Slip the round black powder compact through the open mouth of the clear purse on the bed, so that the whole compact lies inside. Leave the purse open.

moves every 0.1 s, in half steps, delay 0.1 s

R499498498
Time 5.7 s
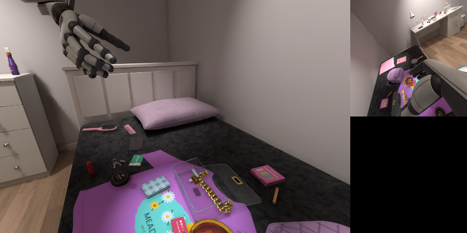C521 R457500375582555514500524403136t521485675i530648677m506649678r482650673l460647646e351439312

Ri499500500m500498500
Ri497500500m500473498r500485502l500497502
Ri494500500m501437479r501441491l502469509
Ri493500499m502424446r502417458l509424494
Rm503446440r503431425l510415454
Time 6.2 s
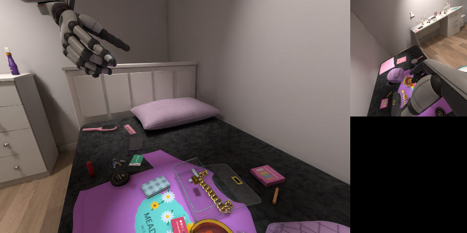C521 R457500375582555513500524403109t521484675i524647677m507583653r483587660l464607655e351439312

Rm502479458r502470436l506447436
Rm501496484l501488453
Rm500499491r501500492l500502479
Ri500501500m500500494r501500497l501501493
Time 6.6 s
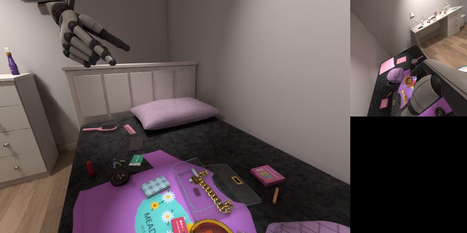C521 R457500375582555513500524403097t521484675i522643678m509562611r485557596l469555591e351439312

R501500497498496501500t500506501i500496500l501500495
R498504497495490503500t500511501i500490500
R497506495489482505500t500513501i500488500
R497510495483474506500t500513500i500491500
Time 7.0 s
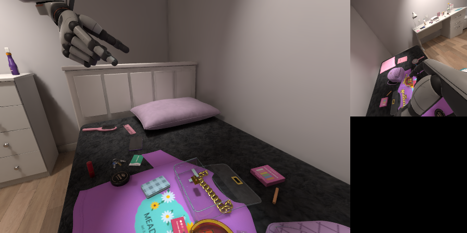C521 R456501375580558517506520402081t522495677i522633678m509562606r486557594l470555585e350438310

R497512495478466510500t500505500
R497516495473460513500t500505500
R497518495470456512500t500504500i500496500m500500499r500500499
R495520496470454512500t500512501i500489501m500500496r500501497l501501497
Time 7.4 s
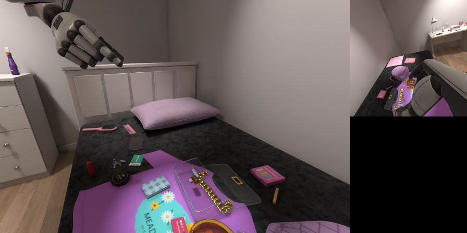C521 R455505375568568526534502406070t522504677i522628678m509562606r486557594l470555584e346435303

R496522498469452511500t500504500i500498500m500499500r499500500l501500500
R496522498469450511500t499498500i499504500l500500501
R494522499468452509500i499507499m500500502r500500502
R493522497467452507500t500497500
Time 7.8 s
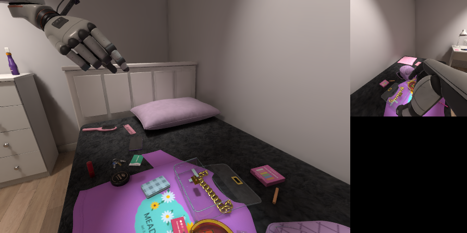C521 R454511375551580530566485426067t521506677i521627678m509561605r486557594l470556584e343433295

R494524499468452506500
R494524499470452505500
R494524502471452502500
R493526500468450502500
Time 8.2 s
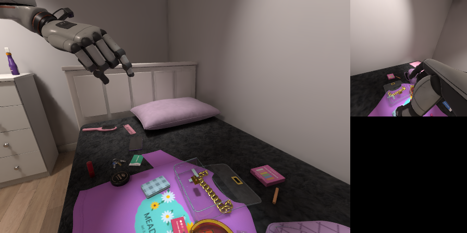C521 R452517376538589526588474460069t521505677i521628678m509562606r486557594l470556585e340432290

R493526500469450501500
R492524503471452499500
R492524503472452497500
R491526501471450495500
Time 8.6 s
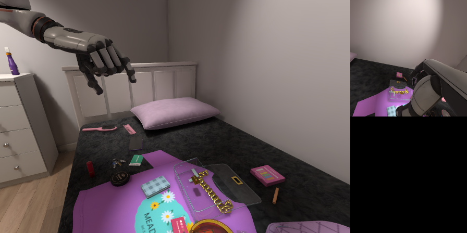C521 R450524376530594516595469502069t521505677i521628678m509562606r486557594l470556585e339432287

R491528501471450495500
R491528501472450494500
R489530502473448491500
R488530500475450490500
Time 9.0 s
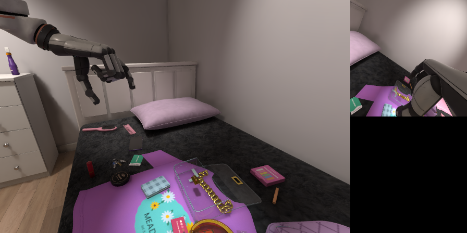C521 R448530376530595506584470545069t521505677i521628678m509562606r486557594l470556585e339432286

R488530500475450490500
R488528500476448489500
R487530499478448488500
R489532498480448487500
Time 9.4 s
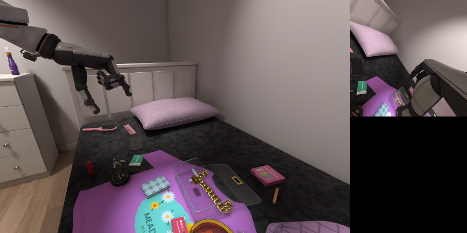C521 R446537376537593501558476578069t521505677i521628678m509562606r486557594l470556585e340432286

R489534498481448486500
R486534497482446483500
R486532497484446482500
R488534496486448483500
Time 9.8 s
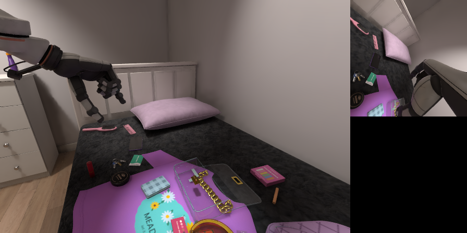C521 R444543376547588504524483596069t521505677i521628678m509562606r486557594l470556585e342432287

R487538494488448481500
R488536493491446482500
R488536493494446480500
R488540493496446479500
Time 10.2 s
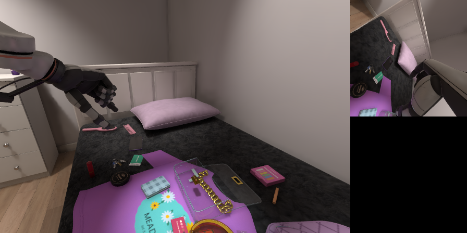C521 R442550376555581518481491598069t521505677i521628678m509562606r486557594l470556585e347433289

R490538492500450478500
R492538491503452479500
R493534493504458481500
R494528494504464483500
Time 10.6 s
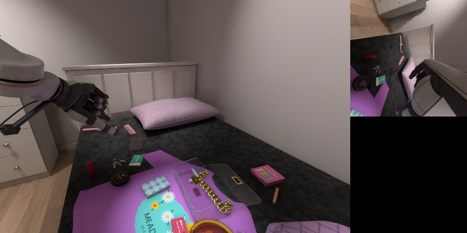C521 R439559376557570543442498582069t521505677i521628678m509562606r486557594l470556585e360436293

R495522496504472488500
R497514495505482492500
R498508497502492496500
hold
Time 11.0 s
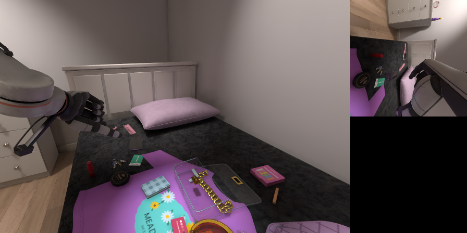C521 R439562376555564553430500572069t521505677i521628678m509562606r486557594l470556585e366439294

hold
hold
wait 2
R499496498
hold
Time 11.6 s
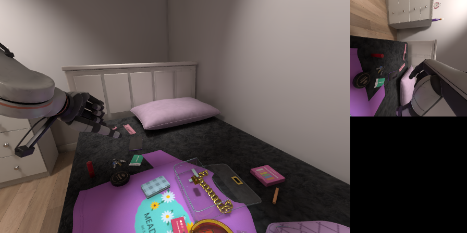C521 R438562376555564553430500572069t521505677i521628678m509562606r486557594l470556585e366439294

hold
hold
R499502498
R499512498e503512501
R499522498e500526500
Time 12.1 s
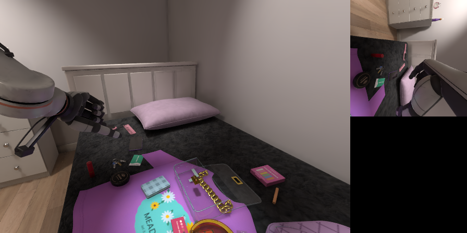C521 R439563376555565553430500572069t521505677i521628678m509562606r486557594l470556585e366439294

R497534499e500538500
R499542498e503542501
R499552498e509546504
R499546498e507544503
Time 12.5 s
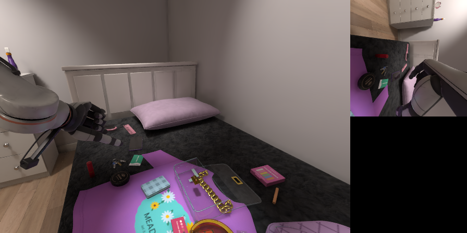C521 R438573376555565553430500572069t521505677i521628678m509562606r486557594l470556585e367448294

R499538498e503540501
R499534498e499538498
R499536498e500540500
R497536499e499540498
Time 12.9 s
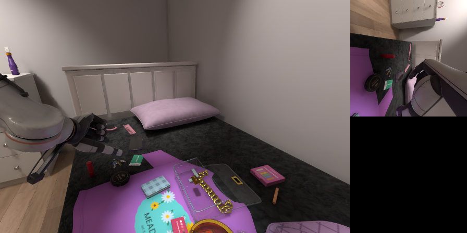C521 R438582376555564553430500572069t521505677i521628678m509562606r486557594l470556585e367457295

R497536499e500540500
R499534498e500538500
R499538498e503540501
R499534498e500538500
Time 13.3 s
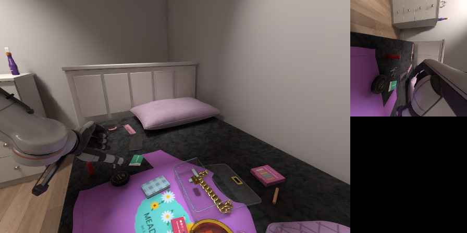C521 R438590376555564553430500572069t521505677i521628678m509562606r486557594l470556585e367465294

R499536498e500540500
R499536498e500540500
R500538500e500540500
R500538500e501542502
